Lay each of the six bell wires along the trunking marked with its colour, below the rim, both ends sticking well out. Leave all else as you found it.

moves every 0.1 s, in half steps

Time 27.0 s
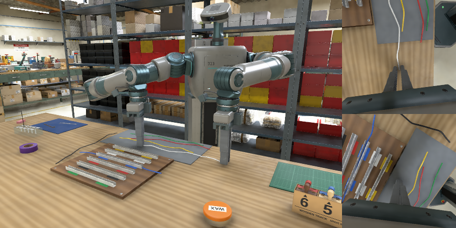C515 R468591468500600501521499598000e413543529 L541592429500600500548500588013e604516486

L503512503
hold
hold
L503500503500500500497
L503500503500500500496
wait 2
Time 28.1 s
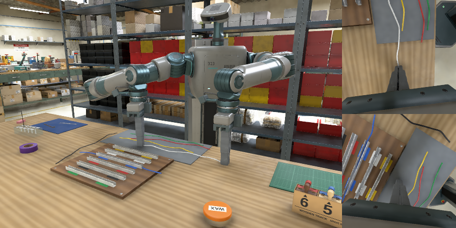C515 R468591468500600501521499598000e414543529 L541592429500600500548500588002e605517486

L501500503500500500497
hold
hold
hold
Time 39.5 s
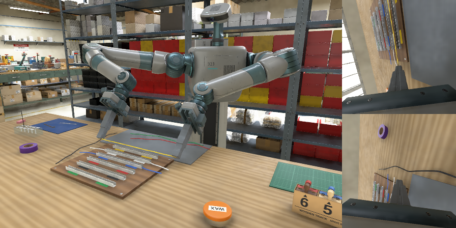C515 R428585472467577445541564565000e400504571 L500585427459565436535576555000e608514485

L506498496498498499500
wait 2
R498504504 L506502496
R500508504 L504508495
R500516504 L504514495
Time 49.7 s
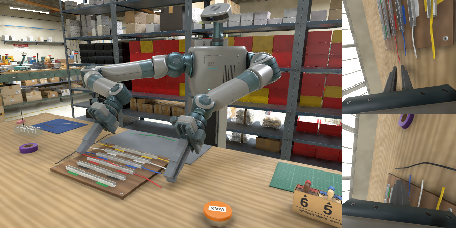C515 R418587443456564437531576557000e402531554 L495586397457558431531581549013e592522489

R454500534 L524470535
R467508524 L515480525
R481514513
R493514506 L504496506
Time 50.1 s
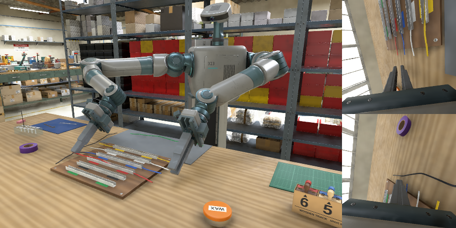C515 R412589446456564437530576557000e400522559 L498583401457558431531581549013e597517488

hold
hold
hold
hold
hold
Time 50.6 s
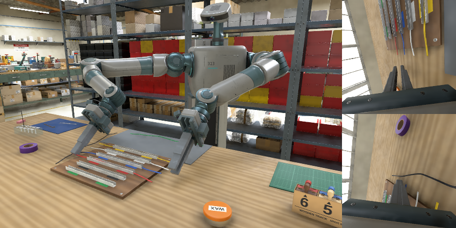C515 R412589447456564437531576557000e400522559 L498583401457558431531581549013e598517487

R501492503500500500513
R501488503
R501486503
R504488506 L504496506503500499500
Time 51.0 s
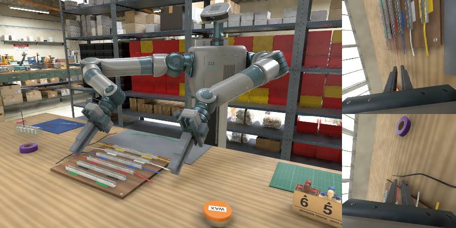C515 R412588447456564438531576557013e400522560 L498583401457558431531581549013e598517487

R516480523503500499500 L508494512503500497500
R530468545506500496500 L515492525506502496500
R542462567512500492500 L526490545512502492500
R549464581518498489500 L537488563521504488500
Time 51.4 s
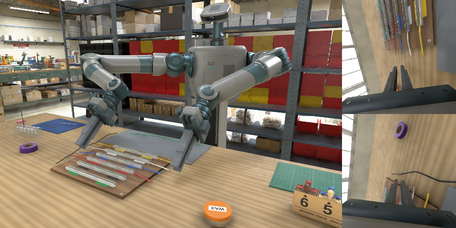C515 R417584454458568440533573560013e400516562 L500583405458563434534578553013e600514487

R553474590525498483500 L546488582529504480500
R555482596532496477500 L555490597535506476500
R555492600536496475500 L557494607540508474500
R556498603536496475500 L561498611541508473500
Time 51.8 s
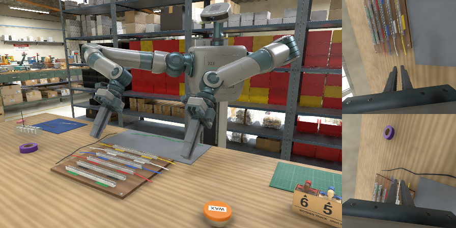C515 R425582469468582452539557572013e400504568 L509581420465579449545562565013e606504487

R558502604538496475500 L560502613541508473500
R558504604538496474500 L562506614542508471500
R556504603540494474500 L560506613542508471500
R559506602540494474500 L561506611542508471500
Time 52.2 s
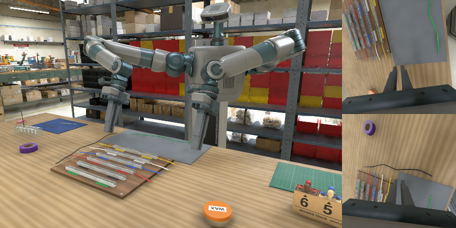C515 R435583486481594470544535583013e401495573 L519582438478593470556538574013e611498487

R559506602539494476500 L561508611540508470500
R559510602539494476500 L561512611540506470500
R555520600539494478500 L561520611538506469500
R554528595536494479500 L556526603536506470500
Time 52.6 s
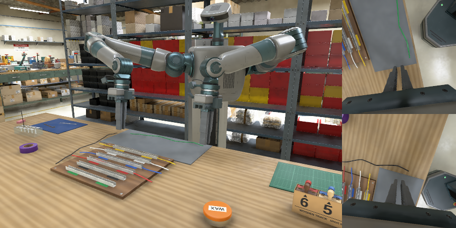C515 R444585502494599491544510589013e403490575 L529585456493599491563511577013e612497487

R539524568527496484500 L540524576525506479500
hold
hold
L504500506503500499500
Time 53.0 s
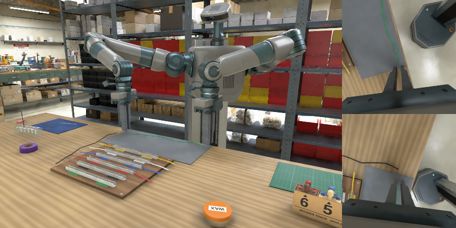C515 R448588509500600500543500590013e402491574 L532587462500600499565500576013e612498487

hold
hold
R524502491 L485502519500492500500e480496504
R543508482 L470508532500486500500e464498506
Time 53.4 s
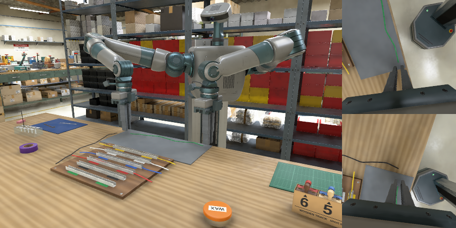C515 R449588508500600500543500590013e402492574 L531588464500600500563500578013e611498487

R546516481 L468514536500486500500
R530520487 L478518523
R515518496 L492518512500496500500
R509516500 L499516506
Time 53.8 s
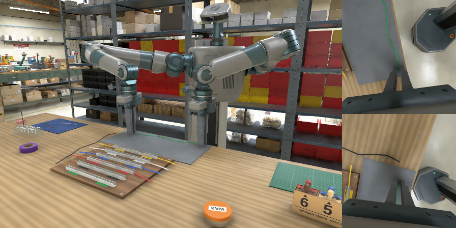C515 R454591506500600501543500590013e401502568 L527591467500600500559500581013e607498488

hold
R502504501 L501504503
hold
R502502501500500500497 L501502503500500500497
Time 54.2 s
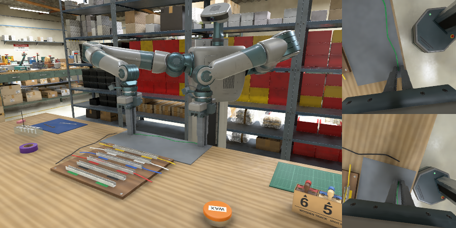C515 R454592506500600500543500590013e400502567 L528592467500600500559500581012e607499488

hold
R501502503500500500497 L501502503500500500497
hold
R501502503500500500497 L502502501500500500497
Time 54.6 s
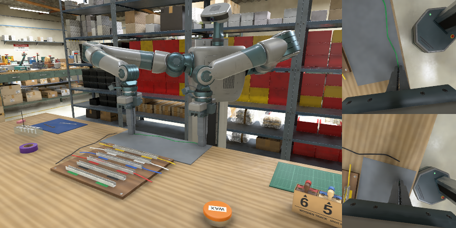C515 R454592506500600500543500590000e400502567 L527592468500600500559500581000e607499488

hold
hold
hold
R499488502500502500500 L504486502494490504500
R498472504500504500500 L504472502487482509500
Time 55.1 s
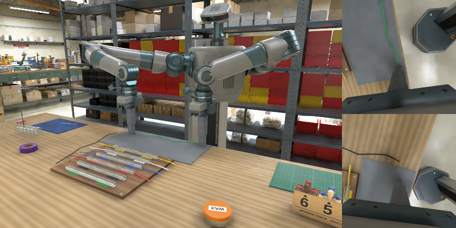C515 R454591505500600500543500590000e401502567 L528591467500600499557501582000e607499488

R498460504500506500500 L506460501478478514500
R497456507 L509458500473482516500
R497462507499504502500 L509462500470486517500
R493470506 L508468497470490517500
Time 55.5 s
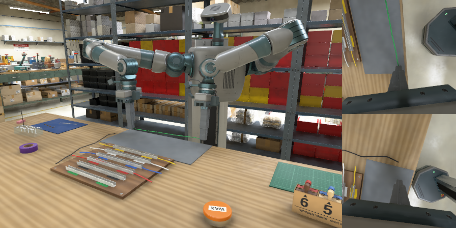C515 R454585506500600500546500589000e401498570 L528585467491598483547519586000e613490489

R494480504500502500500 L508478497479494512500
hold
hold
hold
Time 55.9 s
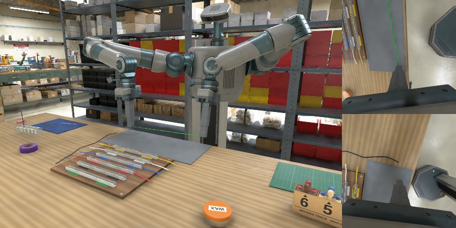C515 R453583506501600500546500589000e401496571 L528583467486596476545527585000e616486490

R496498505
hold
R499496484498500504500 L512498479493496501500
R502496444495498506500 L519498445482494505500e511494501
R506496406490494508500 L526498415474492510500
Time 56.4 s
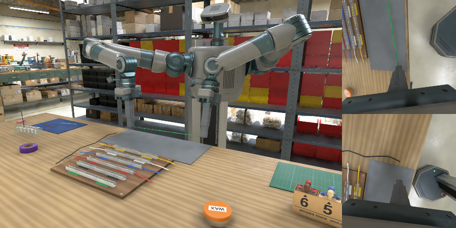C515 R453583505501600499546501589000e401499569 L528583466485596475544529585000e617485490

R507498389487494509500 L529498399468492512500
R508498387487494509500e516700397 L528498396468492512500
R507496382486494511500e535682390 L528496394466492513500
R511494375484494510500e549636384 L532494387463492514500
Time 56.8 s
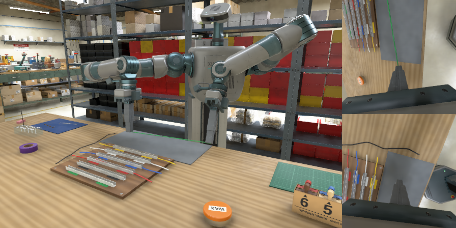C515 R455583484498600491542509590000e402530553 L531583448479588457537548580000e622486489

R513492365483494512500e553592384 L532494381460492515500
R513494361483492512500e551554393 L534498377460490515500
R511494360484492510500e547524401 L532496376464490512500
R510494362485492509500e549516406 L531498378466490511500
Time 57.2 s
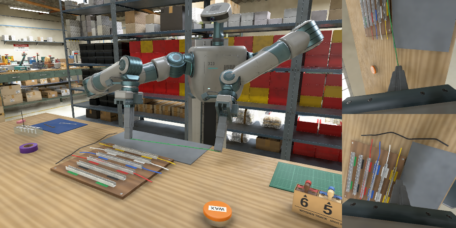C515 R458582461494598482537519591000e410542535 L535582429474575439528566570000e627492488

R510494362488492508500 L530496377473490507500
R512494363490492507500 L531498380480490506500
R512498363493494506500 L531500380488490503500
R513498365496494505500 L532500381493490501500e475534493
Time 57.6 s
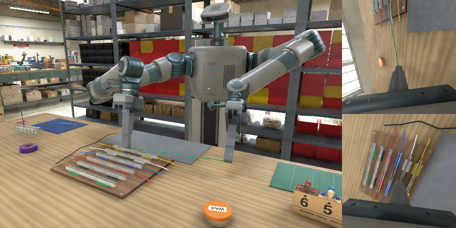C515 R460582438492597477533524591000e420545519 L539582409473566430522575562000e628500486

R513500365497494503500 L532502383496490498500
R513498365497492503500 L530500382496490498500
R511498364497492503500 L529500384498490499500
R513498365498492504500 L529500384498490499500
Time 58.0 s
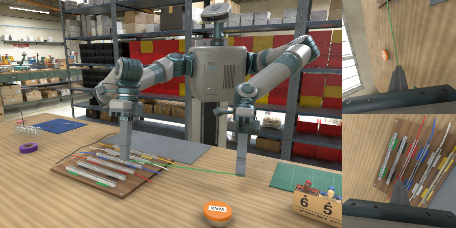C515 R462582415494597476529525593000e433545504 L542583390477566428519576563000e622505485

R513500376498494504500 L527504392498490499500
R511504389498494504500 L526508404
R509510412497496503500 L521518424496494498500
R508514433497496503500 L517526444496494498513
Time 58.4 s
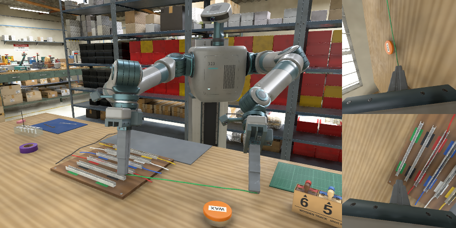C515 R464583396494597477525524594000e447541491 L545585374479566427517575563000e613514485

R505512460 L512524468
R503508479
L503502497
L503498503
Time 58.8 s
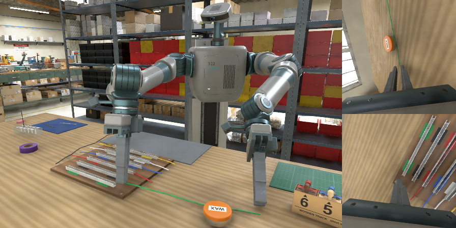C515 R464586390494597476524525594000e452540488 L547588369481565426516576563013e609520485

R500496504499508506500 L503494508
R495498506502518514500 L505490513
R491498509505528522500 L507484519
R491498511508532526500 L508482521
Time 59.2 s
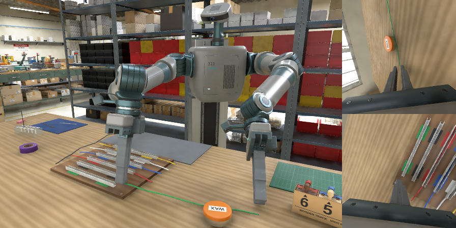C515 R464586391486596478530526592000e454539487 L547587370482565426516576563013e610518485

R491498511510532526500 L507482523
R491498511513532526500 L507482523
R489498510513532524500 L507484523
R491498511513532524500 L506482520
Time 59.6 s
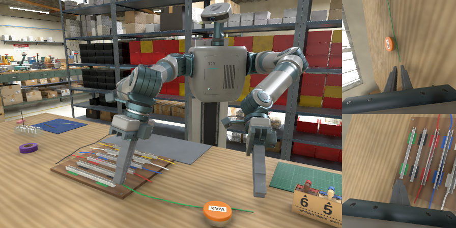C515 R462586392469594488543525587000e462537482 L548584373481565426516576563013e614514485

R493496510511524518500 L506486516
R497496507506514511500e545478479
hold
hold
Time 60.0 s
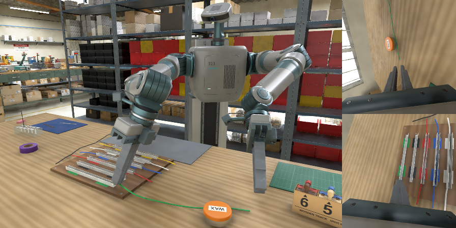C515 R461586393461592497550524583000e470533478 L548583374482565426516576563013e616512485

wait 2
R503496503
hold
L504498506
hold
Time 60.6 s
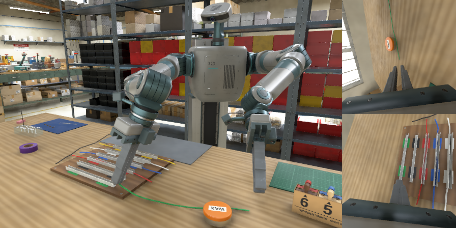C515 R460586393461592496550525583000e469533479 L548583375481565426516576563013e616512485

hold
hold
R503498508
R499496513500498500500
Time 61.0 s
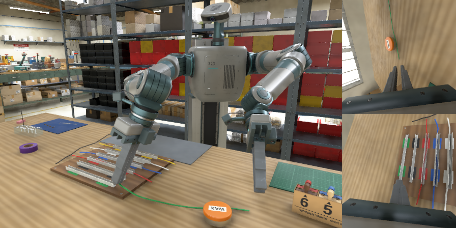C515 R461586393461592496550525583000e469533479 L548583375482565426516576563013e616511485

R486496520 L500496504
R472496527
R458498534
R449498539
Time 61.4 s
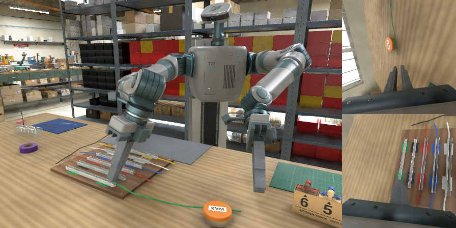C515 R457586396461592496549525583000e463535481 L548583375481565426516576563013e616511485

R441498543
R434498544
R424498551500498500500
R416496554499498497500
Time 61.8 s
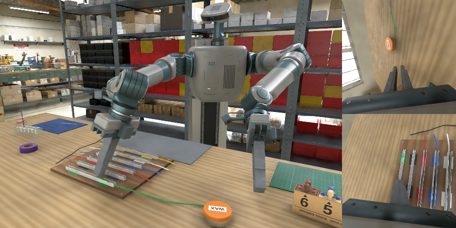C515 R444586404461592495549525584000e451536488 L548583375481565426516576563013e616511485

R409496560499496497500
R404496562497496497500
R404496562497496497500
R401498563498496495500
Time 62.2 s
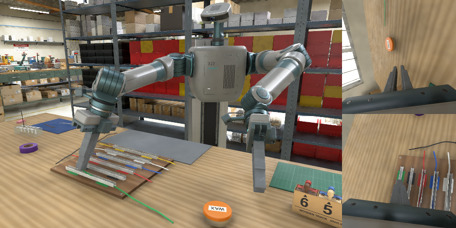C515 R428586414463592493547526584000e436537499 L548583375481565426516576563013e616511485

R402498561498496495500
R405500560496496494500
R413502557494498489500 L503498503
R421504552490498484500
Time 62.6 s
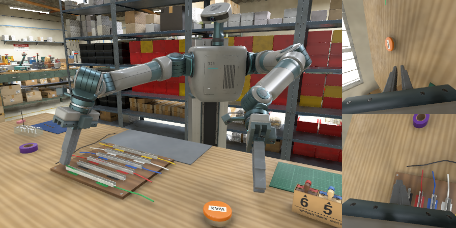C515 R412587423467594490547525585000e423536512 L548583375481565426516576563013e616511485

R430508547488500479500
R442510541486500478500
R458510529490500484500
R474510519493500490500
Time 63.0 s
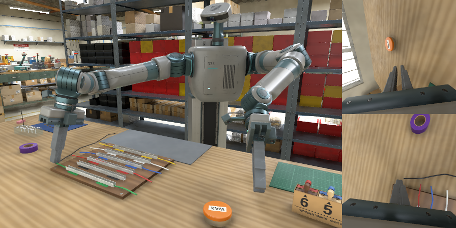C515 R403589429477596483549526583000e414535525 L548583375481565426516576563013e616512485

R490508508
hold
hold
hold
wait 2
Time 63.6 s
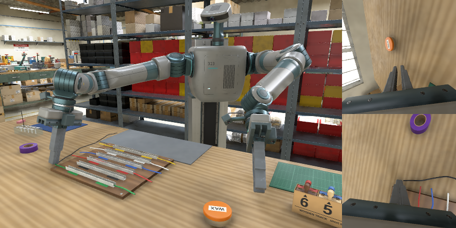C515 R402590430479596483550526583000e413535527 L548583375481565426516576563013e616512485

R503496503500500500513
hold
hold
hold
R505486509500496500500 L500496513502502501500e497496501
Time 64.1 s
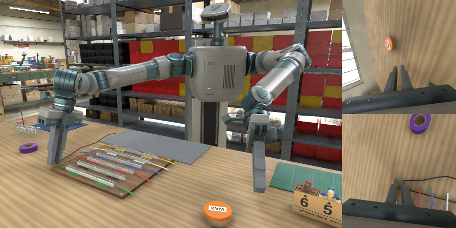C515 R402590430479596483550526583013e413535527 L548583375481565426516576563013e616512485

R511464520501488498500 L497494530507506499500
R515454531502478496500 L494490548512510497500
R515460540504466495500 L490488566520514496500
R513476543507460494500 L487488577524518496500
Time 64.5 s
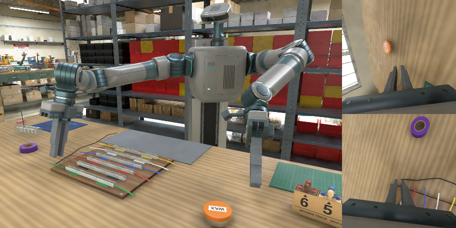C515 R403584434482597482541524588013e411533531 L547582381479569431520572566013e619507485

R512488545507456494500 L484492583527520495500
R512494545507454494500 L483496585527520493500
R510496546507454494500 L483496585528520491500
R510498546509454495500 L483498587529522489500
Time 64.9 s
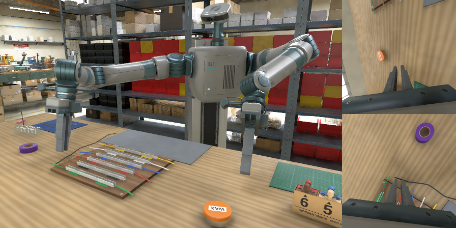C515 R405583441489598482517520596013e407530538 L544581394475579445530561573013e623503485

R511498544509454495500 L483500587529522489500
R512500545511452496500 L483502587529522489500
R511498544511452496500 L483502585527520488500
R510498546510454498500 L483502585527520488500
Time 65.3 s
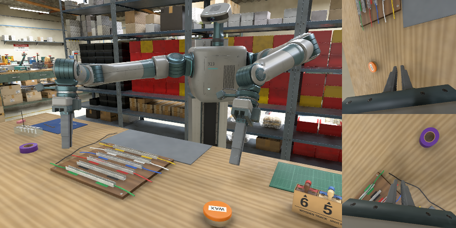C515 R407584448496599485491514599013e405528543 L541582408475589461543546578013e624501486

R510498546510454498500 L482502584526522487500
R512498547509454500500 L483502585526522486500
R512498547509454500500 L482502584525522485500e464500501
R512500547509454500500 L482502584525520485500e458500501
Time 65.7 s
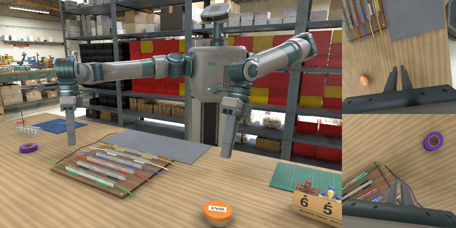C515 R408584455500599490465510593013e403526547 L538583421478595478556531577013e621501486

R512500547509454500500 L482502584525520485500e457500502
R512502547510454502500 L483502585525522483500
R512506547510454502500 L482502584524522482500
R510514546510454502500 L482504582524522482500
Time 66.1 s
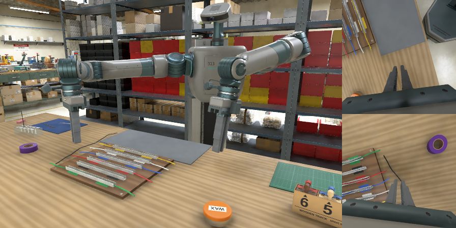C515 R410584463501600495442504581013e402524551 L535583435486599493567515573013e615500486

R510522546510452502500 L482504584522522481500
R509522539507462503500 L488504569518518484500
R508514526504476502500 L493502545
hold
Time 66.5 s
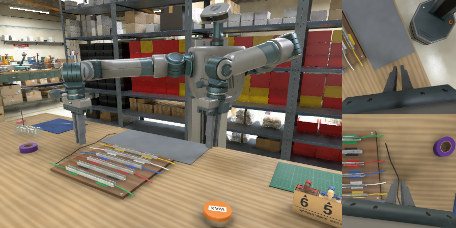C515 R411588469500600500425500566013e401523554 L532584446495600505575501566013e608501487

L501498507
hold
hold
hold
hold
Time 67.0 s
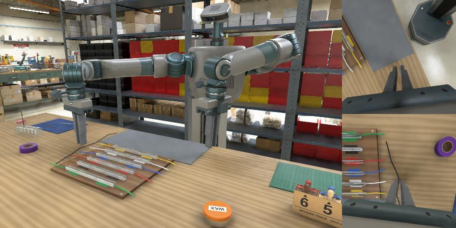C515 R411588470500600500424500565013e401523555 L532584447495600505575500566013e608501487

L502498501
hold
hold
L501498503
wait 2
R518502519
R530506536
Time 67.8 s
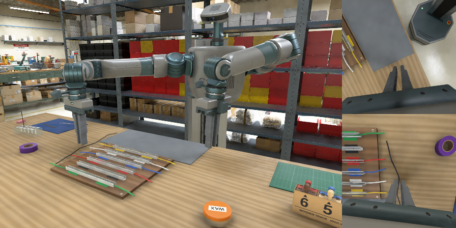C515 R412589470500600500424500565013e401523555 L532584447495600505575500566013e607501487

R531512538
R522516528
R511518514
R506518505
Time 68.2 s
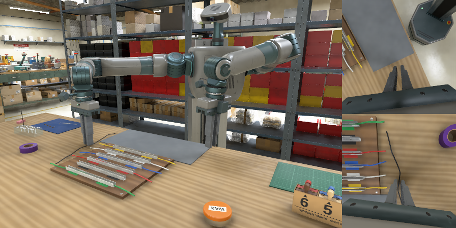C515 R416592475500600500424500565013e400520559 L532584447495600505575500566013e607501487

hold
hold
hold
R501502503500500500497
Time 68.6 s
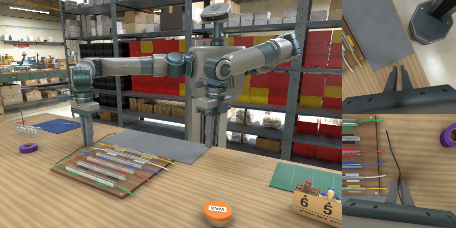C515 R416593475500600500424500565013e400520559 L532584447495600505575500566013e607501487

R501502503500500500496
hold
R502502501500500500497
hold
